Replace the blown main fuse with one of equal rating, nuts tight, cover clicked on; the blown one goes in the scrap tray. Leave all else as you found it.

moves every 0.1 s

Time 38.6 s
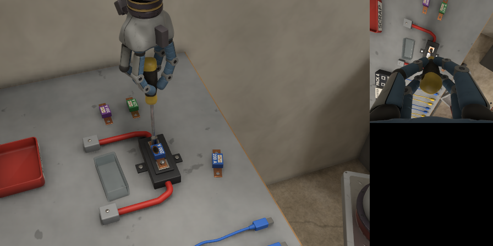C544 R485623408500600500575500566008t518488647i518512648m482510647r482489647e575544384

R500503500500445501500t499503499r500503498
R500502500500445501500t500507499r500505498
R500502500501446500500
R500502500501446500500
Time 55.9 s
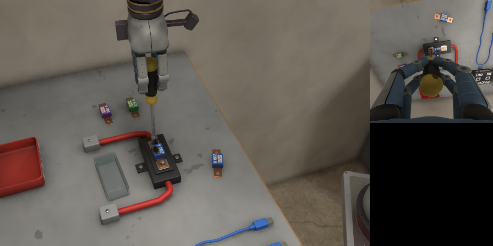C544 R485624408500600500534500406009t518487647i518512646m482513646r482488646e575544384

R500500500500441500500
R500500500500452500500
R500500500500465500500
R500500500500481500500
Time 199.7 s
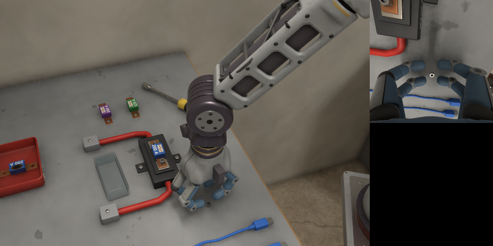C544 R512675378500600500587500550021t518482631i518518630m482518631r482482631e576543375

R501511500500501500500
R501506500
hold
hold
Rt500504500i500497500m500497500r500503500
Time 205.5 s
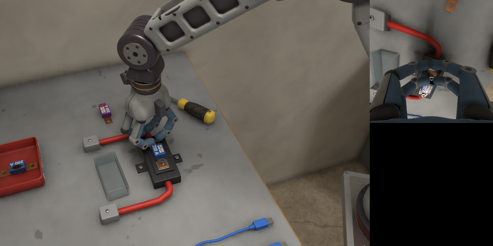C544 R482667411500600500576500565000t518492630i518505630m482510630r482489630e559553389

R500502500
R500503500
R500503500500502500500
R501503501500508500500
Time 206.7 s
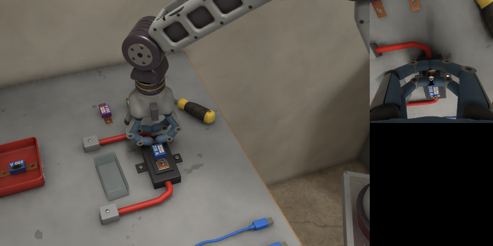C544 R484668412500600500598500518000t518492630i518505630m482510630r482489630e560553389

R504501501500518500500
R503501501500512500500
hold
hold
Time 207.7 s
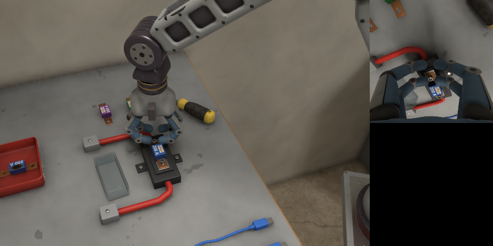C544 R485668413500600500600500501013t518484631i518514631m482515630r482485630e560552390

hold
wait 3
Ri500500499
hold
hold
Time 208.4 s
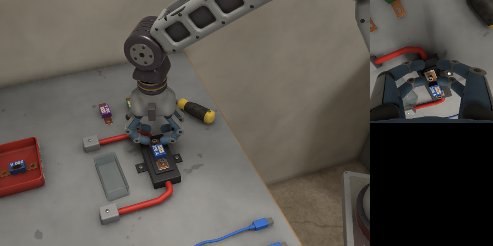C544 R485668413500600500600500501020t518482630i518518630m482518631r482482631e560552389

R500491500
R500482499
R500478499
R500482500
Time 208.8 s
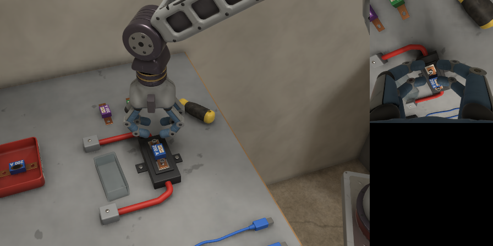C544 R485662412500600500600500501020t518482630i518518630m482518631r482482631e563551389

R500489501
R500496500
hold
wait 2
Rt500498502i500503502m500502502r500498502
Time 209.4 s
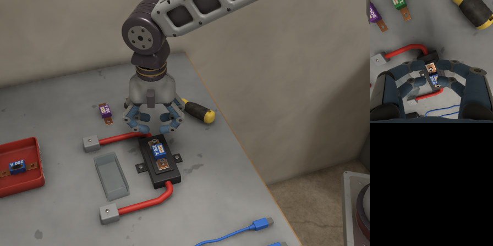C544 R485659412500600500600500501020t518481630i518518630m482518631r482482631e564550388

Rt500487511i500514511m500514511r500486511
Rt500469517i500534517m500534517r500466517
Rt500455514i500543514m500543514r500457514
Rt500460505i500537506m500537505r500463505
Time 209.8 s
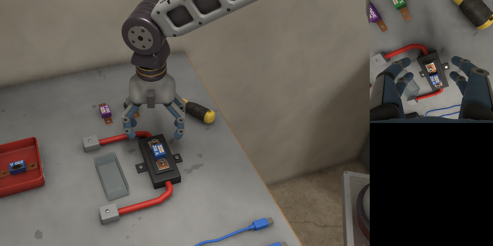C544 R485659412500600500600500501098t518442649i518556649m482556649r482444649e564550388

Rt501476499i500525499m500525499r500475499
Rm500512498r500488498
Rt500497499
Rt500499499m500501499
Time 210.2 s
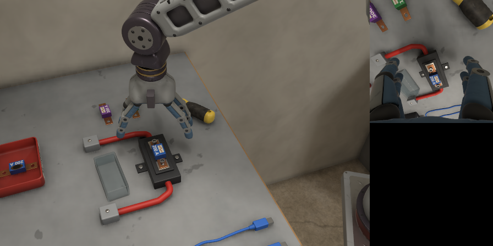C544 R485659412500600500600500501126t519426647i518573647m482573647r482427647e564550388

R501494501500499501500t500504499i500497499m500497499r500503499
R502483503501497501500t500508500i500493500m500494500r500506500
R511480513504488504500t500510500i500491500m500491500r500509500
R525488528508473507500t500510500i500490500m500490500r500510500
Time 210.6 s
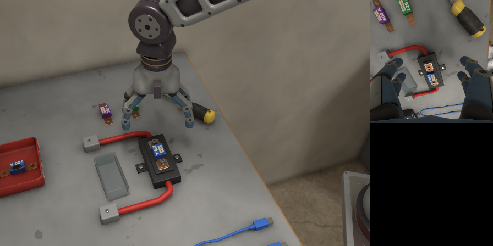C544 R488653416496600504599504513113t519436647i518565647m482565647r482435647e569548388

R537495540512462510500t500508500i500490500m500490500r500510500
R541499544516458510500t500506500i500490500m500490500r500510500
R541501544518459508500t500505500i500490500m500490500r500510500
R538505541519461506500t500505500i500489500m500489500r500511500
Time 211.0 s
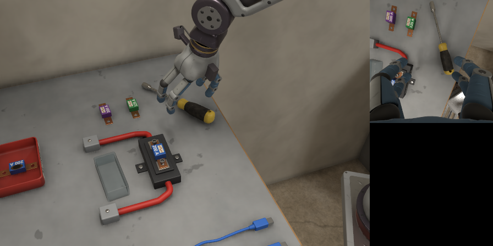C544 R504653435476596517574506567092t519445647i518552647m482552647r482448647e587541387

R529510531515471504500t500506500i500489500m500489500r500511500
R515517515509485502500t500507500i500489500m500489500r500511500
R503517504t500508500i500489500m500489500r500511500
Rt500508500i500489500m500489500r500511500
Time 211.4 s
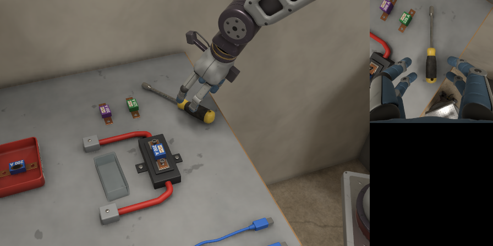C544 R510659441469593522558500581069t519454647i518539647m482539647r482461647e591540388

R500502500t500509500i500495500m500495500r500505500
Rt500508500i500495500m500495500r500505500
Rt500509500
Rt500505500
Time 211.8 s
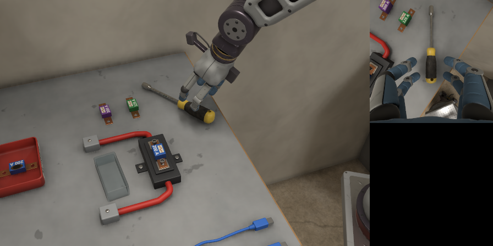C544 R510659441470593522558500581053t518464647i518533647m482533647r482467647e590540388

Rt500502499
Rt500507498i500489497m500489497r500511497
Rt500502500i500499500m500499500r500501500
Ri500502500m500502500r500498500
Rt500499501
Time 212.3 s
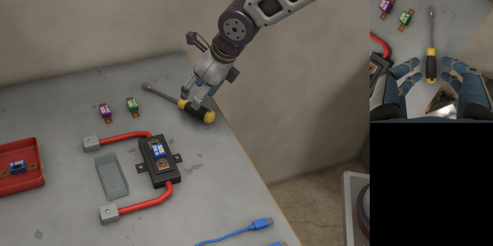C544 R510659441470593522559500581046t518468647i518530646m482530646r482470647e590540388

R500502500498500498500r500498500
R500507500495500494500
R500513500492500489500
R500517499489501485500
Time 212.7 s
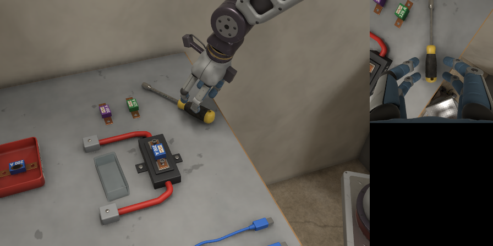C544 R510662441478596516559500581048t518468647i518532646m482532647r482468647e586542391

R500519499488501484500
R500518499489501485500
R500517500492501489500
R500516500496501494500
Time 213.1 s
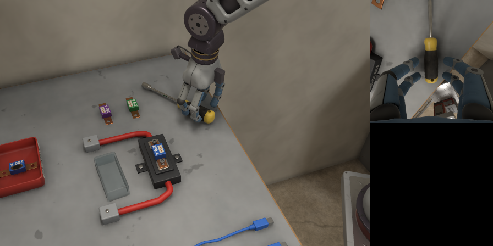C544 R511670440498600502560500580048t518468647i518532646m482532647r482468647e574547399

R500512500498500498500
hold
R500502500500500500500
hold
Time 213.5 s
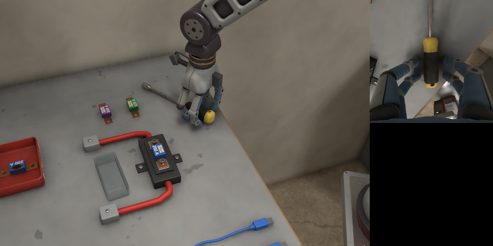C544 R511673440500600500560500580048t518468647i518532646m482532647r482468647e572549401

hold
hold
Rt500509500i500497501m500495500r500506500
hold
Rt500508500i500497501m500495500
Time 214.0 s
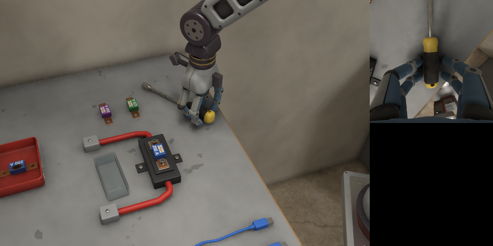C544 R511673440500600500560500580038t518476647i518530647m482528647r482473647e572549401

Rt500504500i500496501
Ri500495500
Ri500495500
Ri500494500
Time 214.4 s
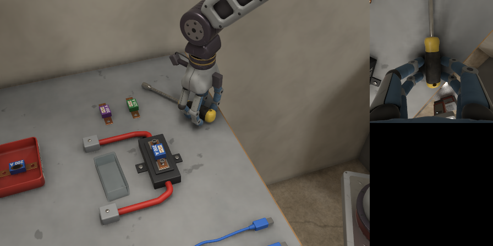C544 R511673440500600500560500580031t518479647i518526648m482526646r482474646e572549401

Ri500494500
Ri500494499
Rt500501499i500494499
hold
Rt500503498
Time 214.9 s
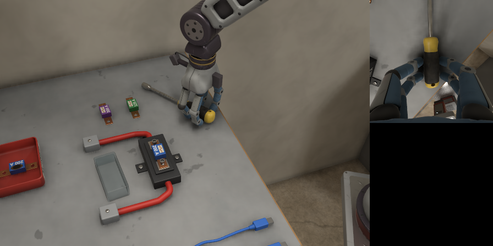C544 R511673440500600500560500580029t518477647i518522648m482526646r482474646e572549401

R500499500501500501500t500505498
R500498500503500504500t500507498
R500497499506500509500
R501495499510500513500
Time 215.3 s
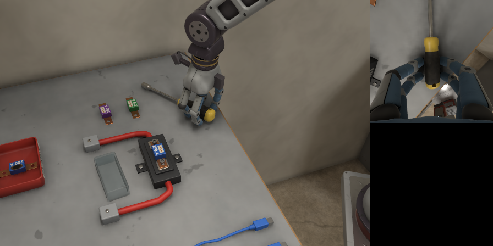C544 R511673440496600503560500580028t518479646i518523648m482526646r482474646e574547399

R502494499512500515500
R501495499510500514500
R500496499507500510500
R500498500504500505500
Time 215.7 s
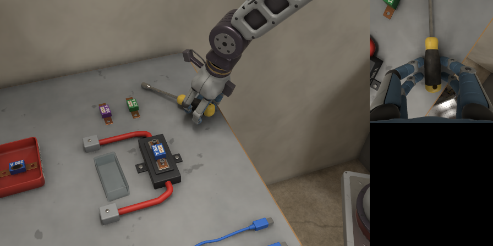C544 R511670440476595518560500580028t518480646i518523648m482526646r482474646e582543393

R500499500502500502500
hold
hold
hold
Rt500499501m500497501r500503501
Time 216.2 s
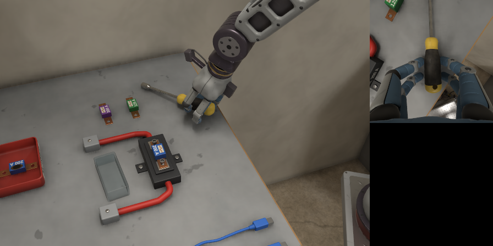C544 R510670440474595520560500580028t518480646i518523648m482526646r482474646e583543393

Rt500498502
Rt500498502m500496501r500504501
Rt500501501m500495500r500505500
Rt500504499m500495500r500506500
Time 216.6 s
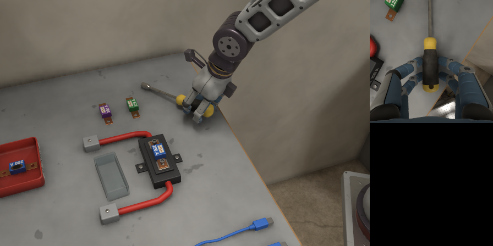C544 R510670440474595520560500580029t518476649i518520648m482522648r482478648e583543393

Rt500507496m500494499r500506499
hold
hold
Rt500501500m500497500r500502500
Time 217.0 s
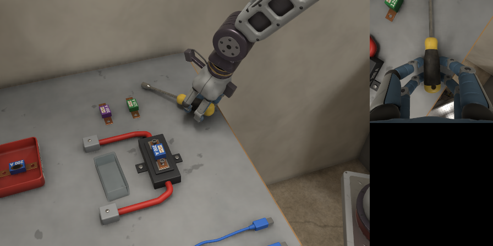C544 R510670440474595520560500580028t518479646i518522648m482517647r482484647e583543393

Rt500501501
hold
Rt500503501
Rt500496500i500505500r500502499
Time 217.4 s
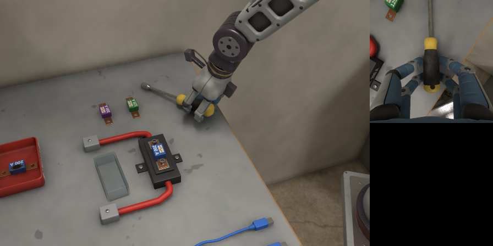C544 R510670440474595520560500580028t518477648i518522648m482515647r482484647e583543393

Rt500492500
Rt500495498m500499499r500503498
Rt500496499m500498499r500503499
Rt500500499i500499500
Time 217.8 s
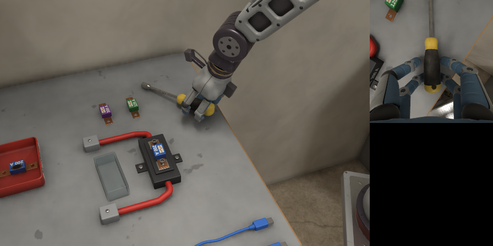C544 R510670440474594520560500580039t518471647i518526648m482515647r482486646e583543393

Rt500501501m500497499
Rr500500501
Rm500497499
Rr500498502
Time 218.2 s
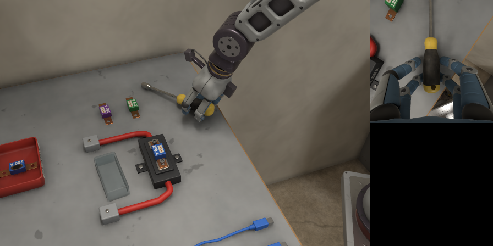C544 R510670440474594520560500580037t518472647i518525648m482514646r482486647e583543393

hold
Rm500499500r500499500
Rm500501501
Rm500503501r500499499
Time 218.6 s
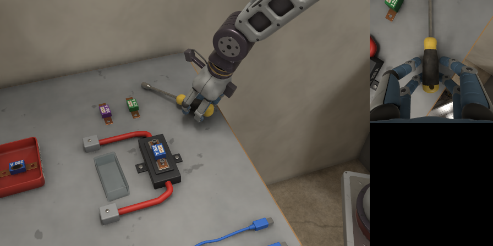C544 R510670440474594520560500580037t518472648i518525648m482513646r482484648e583543393

Rm500503501r500501499
R500496501m500501500
R499486502501500501500
R496474503
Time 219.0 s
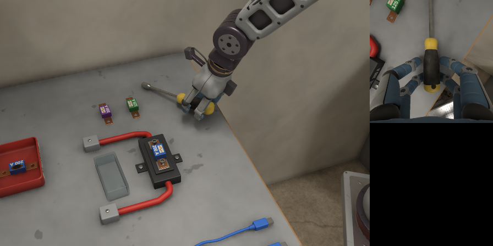C544 R510669440474594520560500580037t518472648i518525648m482516647r482484647e584542392

R492463505501500502500m500498499
R488458508501500502500m500497499
R485456512500500500500m500497499
R481459515498500497500m500497499
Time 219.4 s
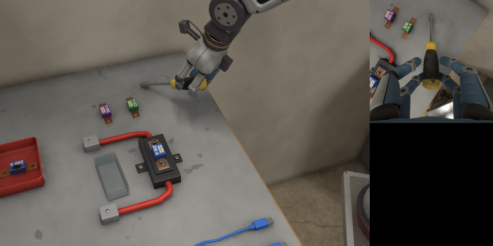C544 R506651444472594521560500580037t518472648i518525648m482514647r482484647e590540388

R477462518496500495500r500501500
R473465520496500494500m500499499
R470468522495500493500m500501500
R468471523495500493500m500503500
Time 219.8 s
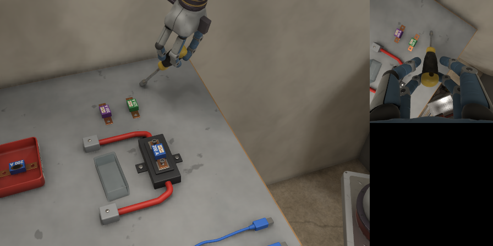C544 R495636452480597515560500580037t518472648i518525648m482513646r482485647e583543394

R466476525495500493500m500502501
R466480525495500494500
R469487524496500494500
R474493520497500495500
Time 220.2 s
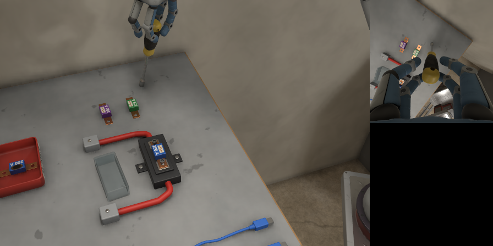C544 R482627462489599508560500580037t518472648i518525648m482515647r482485647e567553405

R482502514497500497500
R489509508498500498500t500501500
R495513504t500501499i500501499
R497513501
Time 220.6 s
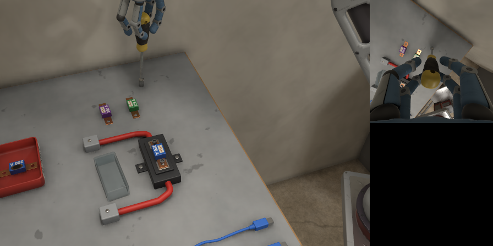C544 R476630466494600505560500580036t518473647i518525648m482515647r482485647e559559410

hold
R500502500t500501500
hold
hold
hold
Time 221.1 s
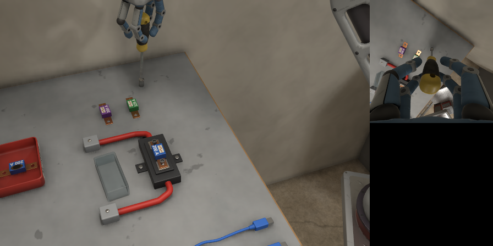C544 R476632466493600505560500580036t518474647i518526647m482515647r482485647e559559410

Rt500515500i500491501m500494500r500505500
Rt500514500i500492501
Rt500513500i500491501
Rt500510499i500489499m500496499
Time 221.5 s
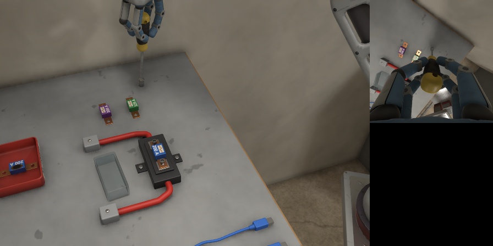C544 R476632466493600506560500580014t519487648i518517648m482512648r482490647e559559410

Rt500512498m500494498
Rt499513497m500491497
Rt498513495i500491497m500489496
Rt497511493i500487495m500487494
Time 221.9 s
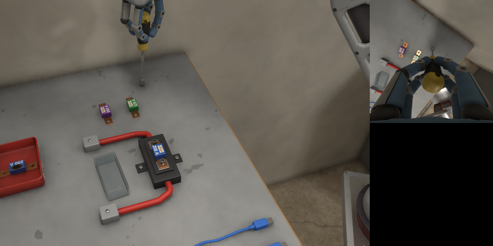C544 R476632466493600506560500580007t519492648i518514648m482512648r482490647e559559410

Rt497510492m500485494
hold
R500500500
hold
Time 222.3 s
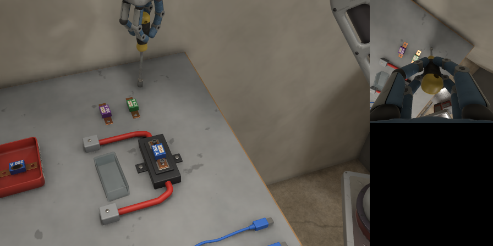C544 R476632466493600505560500580006t518489646i518511647m482511647r482490647e559559410

R500499500
R500494500
R500488500
R500481500
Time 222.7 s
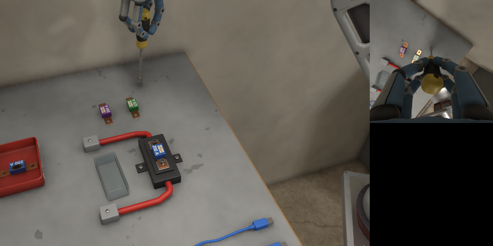C544 R476629466493600505560500580006t518489646i518511647m482511647r482490647e559559410

R500474500
R500463499500498500500
R500456497500493500500
R501463490501478498500
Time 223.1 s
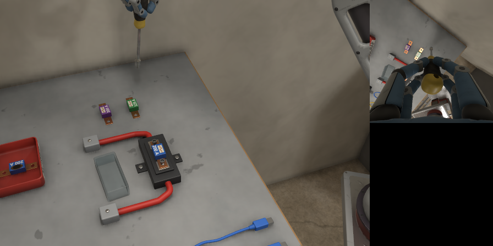C544 R476615465493600505557500582006t518489646i518511647m482511647r482490647e559559409

R502476482502461497500
R503489477503452497500
R503496477503449497500
R502500477503448497500
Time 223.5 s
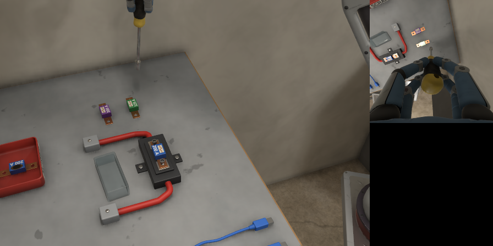C544 R477609456494600505487495599006t518489646i518511647m482511647r482490647e562556405

R502500477502448497500
R503500477502448497500
R503500477502448497500
R503499476502448497500
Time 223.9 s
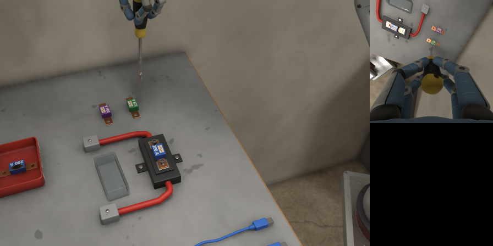C544 R478609446495600504423494563006t518489646i518511647m482511647r482490647e565552400

R503499477502448497500
R503500477502448497500
R503500477501448498500
R502500477501448498500
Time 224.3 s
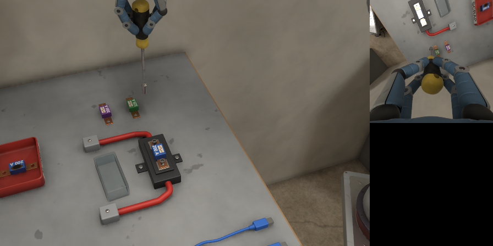C544 R480609436496600503400497493006t518489646i518511647m482511647r482490647e568549395

R502500477501448498500
R503499477501448498500
R503500477501448498500
R503499477501448498500
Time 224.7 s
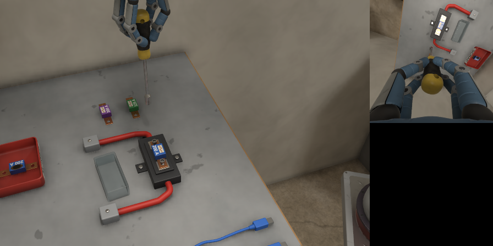C544 R481609428497600502426499433006t518489646i518511647m482511647r482490647e570547391

R503500477501448498500
R503500477500448498500
R502500477500448498500
R502499477500448499500
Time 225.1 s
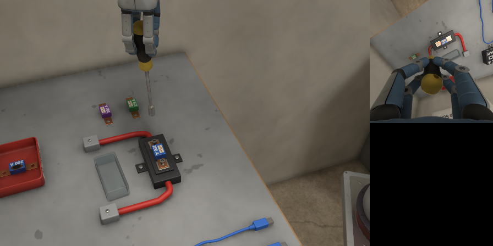C544 R482609418499600501492501400006t518489646i518511647m482511647r482490647e572546387

R503500477500448499500
R503501477500448499500
R502504478500452499500
R502511486500468499500
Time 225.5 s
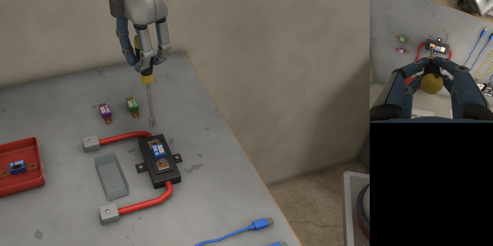C544 R483611407500600500566500425006t518489646i518511647m482511647r482490647e575544384

R501517494499486500500
R500513499499496500500
hold
hold
hold
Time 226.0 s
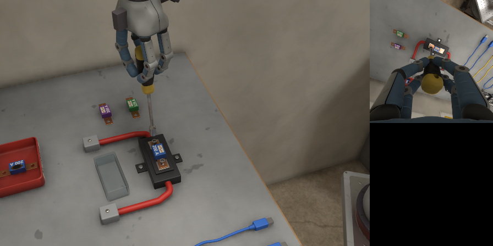C544 R483615407500600500571500429006t518489646i518511647m482511647r482490647e575544383

hold
hold
hold
R502503503499494501500
R504507505497488502500
